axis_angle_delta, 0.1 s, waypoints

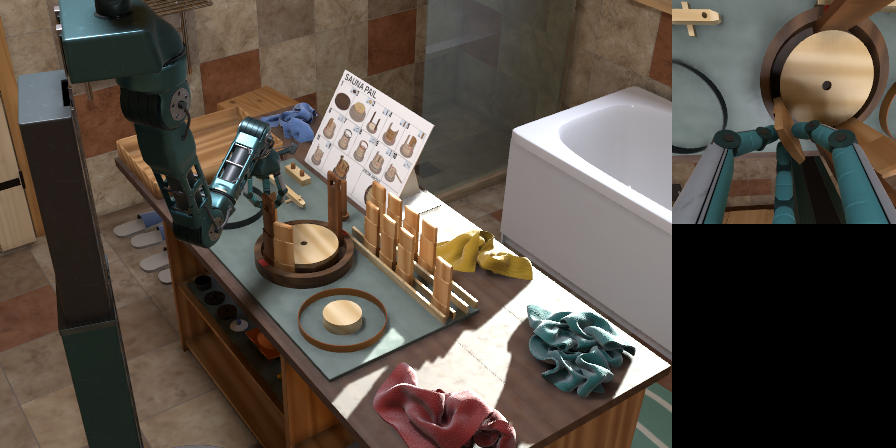R 336 299 995, 7 -3 -100, -24 -97 1, 14, tips 0 -14 150, 17 10 152, -11 6 150. Base. Camera -20 -1516 2184, 23 79 -56, 96 -29 -1

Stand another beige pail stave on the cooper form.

position: 0.1 0.0 1.6; gripper: 2.1; thumb: 0.0 -0.5 0.0; index: 0.3 0.2 0.0; middle: -0.5 0.3 0.0
base: 0.0 0.0 0.0
